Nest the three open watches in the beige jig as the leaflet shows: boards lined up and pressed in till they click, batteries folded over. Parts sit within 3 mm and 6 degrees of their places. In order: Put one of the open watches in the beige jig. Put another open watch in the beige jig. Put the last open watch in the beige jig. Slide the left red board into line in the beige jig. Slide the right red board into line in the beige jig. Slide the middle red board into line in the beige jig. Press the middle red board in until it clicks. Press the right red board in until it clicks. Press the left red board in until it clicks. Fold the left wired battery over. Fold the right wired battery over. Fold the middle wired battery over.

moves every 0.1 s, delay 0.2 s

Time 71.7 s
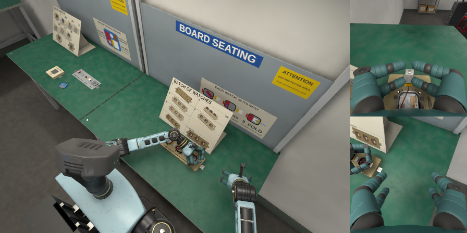C554 R575729330515582555597500474087t519448631i519552631m481552631r481448631e547687225 L542759360569547445438500422011t519514609i519487609m481486609r481513609e430742374

hold
Lm500500501
hold
L502501497502501502500
L505503492504502505500
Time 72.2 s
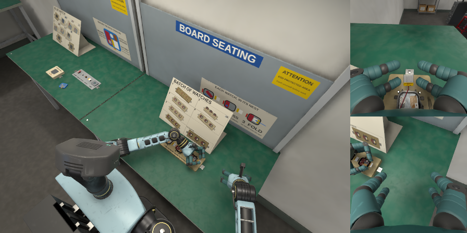C554 R575729330515582555597500474087t519448631i519552631m481552631r481448631e547687225 L542759361569547445438500422028t519522609i519478609m481478609r481522609e430742374

L509506486507503509500
L509506482510503511500
L501504483511502512500
L492500486511501512500
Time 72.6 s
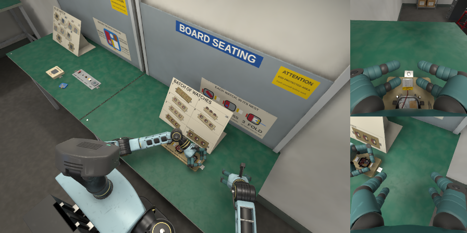C554 R575729330515582555597500474087t519448631i519552631m481552631r481448631e547687225 L544760358565553446436500423028t519522609i519478609m481478609r481522609e432740374

L486495494511500512500
L485493501510500512500
L485492507511500513500
L485494511511500514500
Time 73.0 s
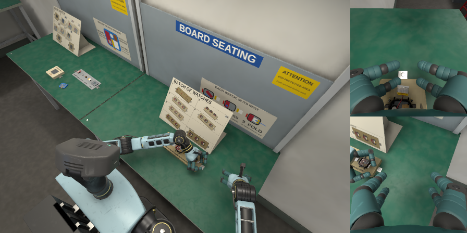C554 R575729330515582555597500474087t519448631i519552631m481552631r481448631e547687225 L542761354557567452435500424028t519522609i519478609m481478609r481522609e436737375

L484497512510500512500e506490508
L484500512507500509500
L484504512
L486506511502500503500
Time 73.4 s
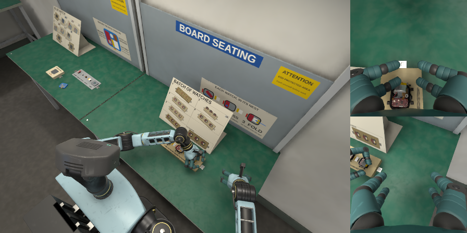C554 R575729330514582555597500474087t519448631i519552631m481552631r481448631e547687225 L538760358547579461436500424028t519522609i519478609m481478609r481522609e437733379

L489505508
hold
L495495503501500501500
L495490505502500502500
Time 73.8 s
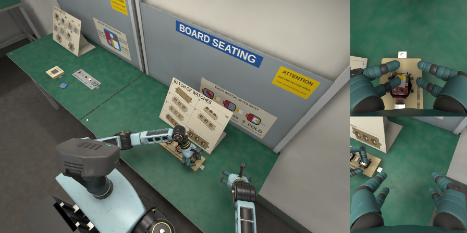C554 R575729330515582555597500474087t519448631i519552631m481552631r481448631e547688225 L534761361544582463436500423028t519522609i519478609m481478609r481522609e435733381

L490490513505500506500
L486494520508501510500
L482500526511501513500
L481504528512501515500
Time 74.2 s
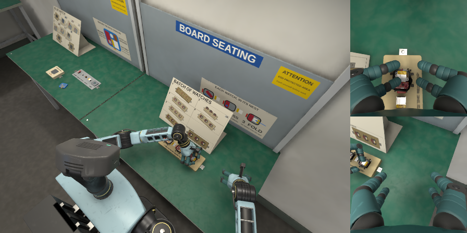C554 R575729330515582555597500474087t519448631i519552631m481552631r481448631e547688225 L532759363541584466436500424028t519522609i519478609m481478609r481522609e435732382

L484510524511500513500
L488515518508500509500
L492518510505500505500
L495516504
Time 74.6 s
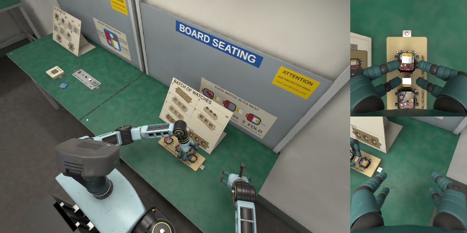C554 R575729330515582555597500474087t519448631i519552631m481552631r481448631e547688225 L527761372528593476435500424028t519522609i519478609m481478609r481522609e436727386

L497511502501500501500
hold
L499502500
hold
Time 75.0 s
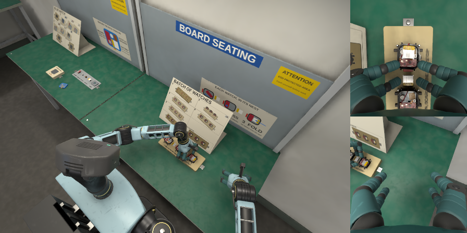C554 R575729330515582555597500474087t519448631i519552631m481552631r481448631e547688225 L526766374525594479435500424028t519522609i519478609m481478609r481522609e436727386

hold
hold
Lt500495500i500505500m500505500r500490500
hold
Lt500495500i500505500m500505500r500495500
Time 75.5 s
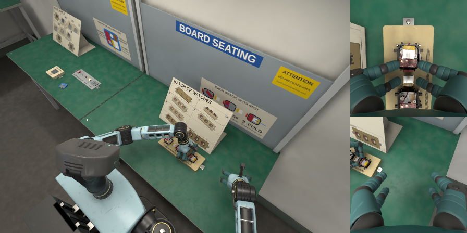C554 R575729330515582555597500474087t519448631i519552631m481552631r481448631e547688225 L526766374525594479435500424028t519522609i519478609m481478609r481522609e436728386

Lt500495500i500505500m500505500r500497500
Lt500495500i500505500m500505500
Lt500499499i500502499m500502499r500497499
Lt500498498i500504497m500505497r500494497
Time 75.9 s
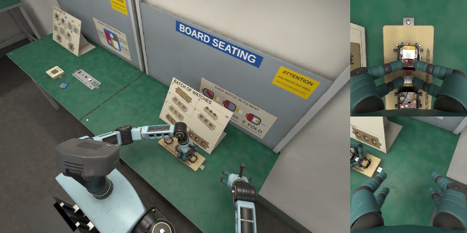C554 R575729330515582555597500474087t519448631i519552631m481552631r481448631e547688225 L526766374525594479435500424015t519515609i519484609m481485609r481514609e436728386

Lt500498498i500504497
L498499500499500499500t500497499i500504498m500505497r500494497e500503497
L498498500497500497500i500503499m500506497r500493497
L498496501494499493500i500503499m500506496r500493496
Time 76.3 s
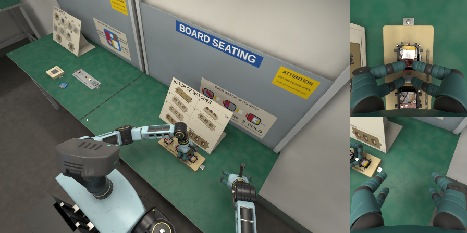C554 R575729330515582555597500474087t519448631i519552631m481552631r481448631e547688225 L526766374525594479435500424007t519512607i519489607m481486609r481512609e436728386

L499495501491499489500t500501502i500497503m500501500r500501500
L498494502488499485500i500497503m500502500r500501500
L498492502486499482500
L497492502485499481500
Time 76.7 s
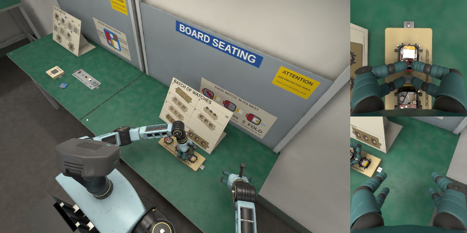C554 R575729330514582555597501474087t519448631i519552631m481552631r481448631e547687225 L526765374532591473436500424006t519512608i519490607m481486609r481512609e433730386

L497491502484499481500
L496492503484499481500
L496492503484499480500m500501500r500499500
L495493504485499480500e478519488
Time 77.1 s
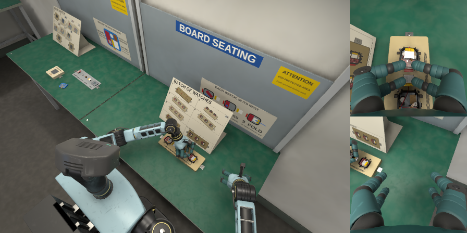C554 R575729330514582555597500474087t519448631i519552631m481552631r481448631e547687225 L526763374549577459436500423008t519512609i519488609m481487609r481513609e425735386

L495493504485499481500
L495494504487499484500m500501499
L496495503489499487500
L497497502493499491500
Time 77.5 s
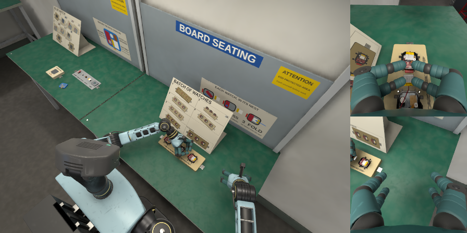C554 R575729330514582555597501474087t519448631i519552631m481552631r481448631e547687225 L525760375563558449437500422008t519512609i519488609m481487610r481513610e418741383

Lr500498499
hold
hold
hold
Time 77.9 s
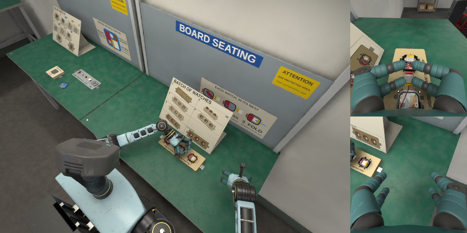C554 R575729330515582555597500474087t519448631i519552631m481552631r481448631e547687225 L525759375569547445438500422008t519512609i519488609m481487609r481513610e415743380

Lt500510500i500490500m500491499r500509498
Lm500489498r500510498
Lm500491499r500509499
Lm500496500r500504500
Lr500501501
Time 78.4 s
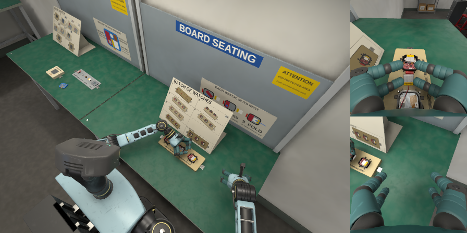C554 R575729330515582555597500474087t519448631i519552631m481552631r481448631e547687225 L525759375569547445438500422021t519519609i519482609m481482609r481519608e415744380

Lm500500501
L501500498501501501500
L504502495503501503500
L507504489505502507500
L510506484508502510500
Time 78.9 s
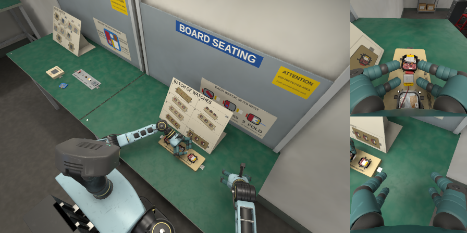C554 R575729330515582555597500474087t519448631i519552631m481552631r481448631e547687225 L525759375569548445437500422028t519522609i519478609m481478609r481522609e415743380

L506505482510502512500
L497502484511501512500
L489498490511501512500
L485494498510500512500
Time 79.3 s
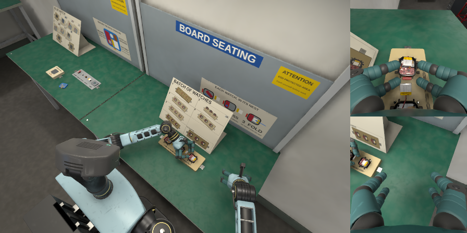C554 R575729330515582555597500474087t519448631i519552631m481552631r481448631e547687225 L527761371562559448436500423028t519522609i519478609m481478609r481522609e419741381

L485492505510500513500
L485493509511500514500
L485496511510500513500e506488510
L484499512508501510500e502492508
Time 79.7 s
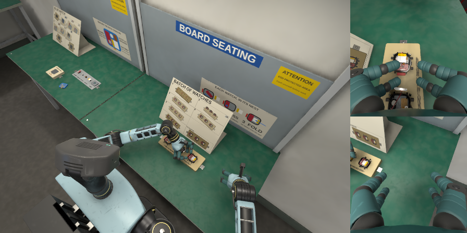C554 R575729330515582555597500474087t519448631i519552631m481552631r481448631e547687225 L523760370553572455436500423028t519522609i519478609m481478609r481522609e420739384

L484502512505501507500e497496505
L485505512
L488505510
L492504506501500500500
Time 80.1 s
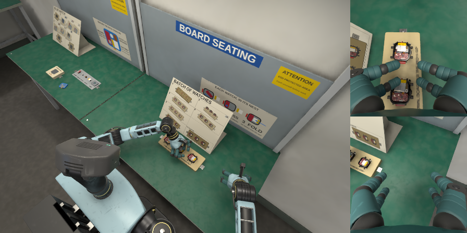C554 R575729330515582555597500474087t519448631i519552631m481552631r481448631e547687225 L519760374545581462435500424028t519522609i519478609m481478609r481522609e420736387

L494499504501500500500
L495492503502500501500
L492489509503500504500
L488492516507500508500
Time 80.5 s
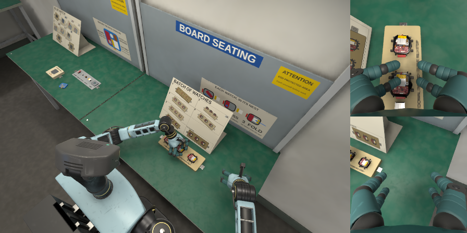C554 R575729330515582555597500474087t519448631i519552631m481552631r481448631e547687225 L516761376544582463435500424028t519522609i519478609m481478609r481522609e418736388

L484497524510500512500
L481503528512500515500
L482507527511500514500
L486514521509500511500
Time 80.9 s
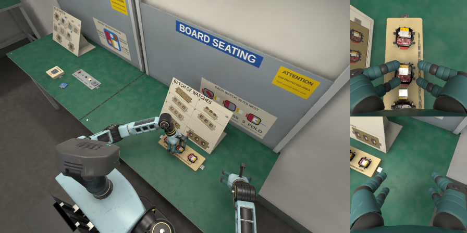C554 R575729330515582555597500474087t519448631i519552631m481552631r481448631e547687225 L513759381537588469435500424028t519522609i519478609m481478609r481522609e419733391

L490517514507500507500
L494518507
L497513503502500502500
L498508500
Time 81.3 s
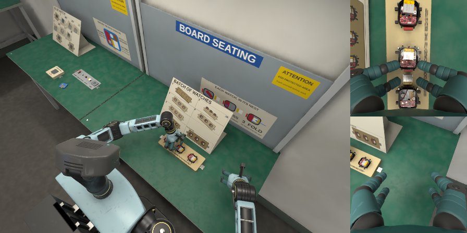C554 R575729330515582555597500474087t519448631i519552631m481552631r481448631e547687225 L508764388526594478435500424028t519522609i519478609m481478609r481522609e419729394

hold
hold
hold
Lt500495500i500505500m500505500r500495500
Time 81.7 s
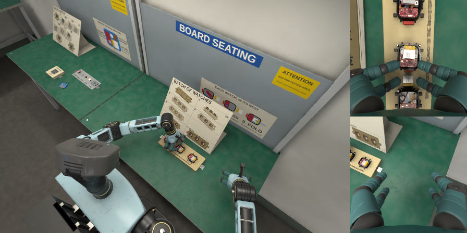C554 R575729330515582555597500474087t519448631i519552631m481552631r481448631e547687225 L508766388525594479435500424028t519522609i519478609m481478609r481522609e419730393

hold
Lt500495500i500505500m500505500r500495500
Lt500495500i500505500m500505500r500495500
Lt500495500i500505500m500505500r500495500
Lt500499500i500501500m500501500r500499500
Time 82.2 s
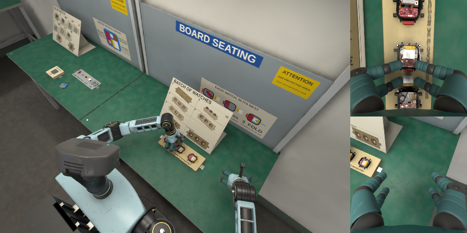C554 R575729330515582555597500474087t519448631i519552631m481552631r481448631e547687225 L508766388525594479435500424017t519517609i519483609m481483609r481517609e419730393

Lt500498499i500505498m500505498r500495498
Li500502499m500502499r500498499
Lt500496498i500505497m500505497r500495497
L499498500498500497500t500495497i500506496m500507495r500493495
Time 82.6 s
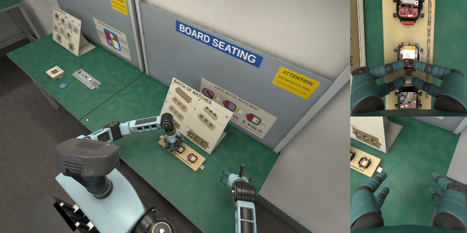C554 R575729330515582555597500474087t519448631i519552631m481552631r481448631e547687225 L508766388525594479435500424010t519513608i519487608m481487608r481513608e419730393

L499497501496500495500t500501502i500499502m500501501r500499501e494506497
L498496501492499491500t500502502i500497503
L498494501489499487500t500503502
L498493501487499484500
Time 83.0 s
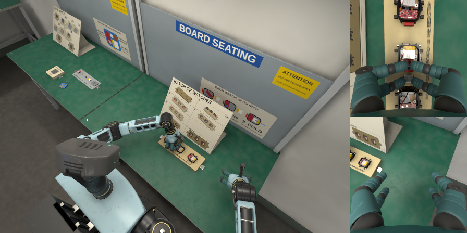C554 R575729330515582555597500474087t519448631i519552631m481552631r481448631e547687225 L508766388528593476435500424004t519511608i519491607m481487609r481513609e418730393

L498492502485499482500
L497492503485499481500
L496492503484499480500
L496492503484499480500
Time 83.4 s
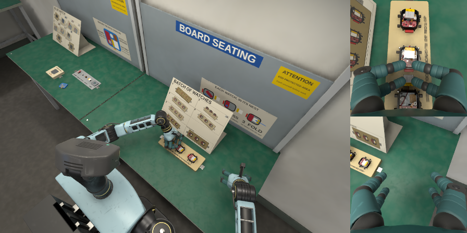C554 R575729330514582555597500474087t519448631i519552631m481552631r481448631e547687225 L508764389543583464436500423008t519512609i519488609m481487610r481513610e413734392

L495492503484499480500
L495493504485499481500m500501499
L495494504486499482500r500499499
L496495503489499485500
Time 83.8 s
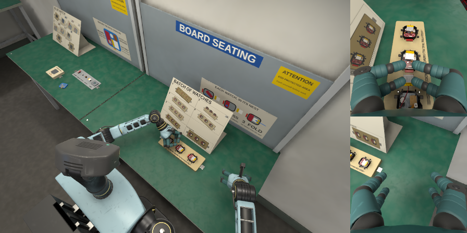C554 R575729330514582555597500474087t519448631i519552631m481552631r481448631e547687225 L508761389559565452437500423009t519512609i519488609m481487610r481513610e405738389

L497496502492499489500
L498498501495499493500r500498499
L498499501
Lm500502499
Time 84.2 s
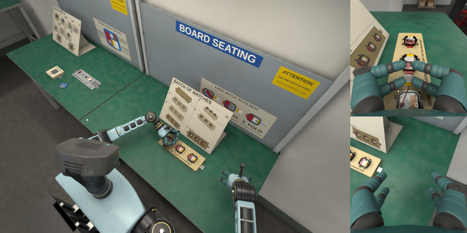C554 R575729330515582555597500474087t519448631i519552631m481552631r481448631e547687225 L507759390568549446437500422009t519512609i519488609m481487609r481513610e402741386

hold
hold
hold
Lt500509500i500490500m500491499r500509499
Lm500490498r500510498
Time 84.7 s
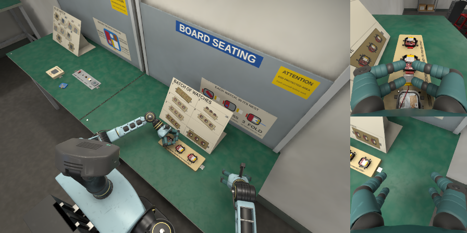C554 R575729330515582555597500474087t519448631i519552631m481552631r481448631e547687225 L507759390569546445438500422009t519512609i519488609m481487609r481513610e401742385

Lm500491499r500509499
Lt500503500m500496500r500504500
Lm500499501
Lr500500501
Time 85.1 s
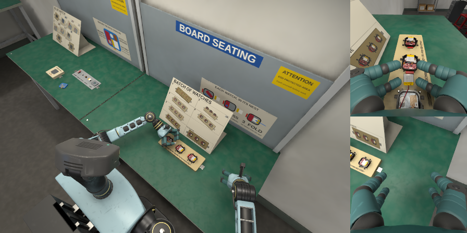C554 R575729330515582555597500474087t519448631i519552631m481552631r481448631e547687225 L507759390569546445438500422026t519521609i519479609m481478608r481522608e401742385

L501500497501501501500
L504502494503502504500
L508504489505502507500
L510506485508502511500e515496504
L506505483510502512500
L497502483511502513500
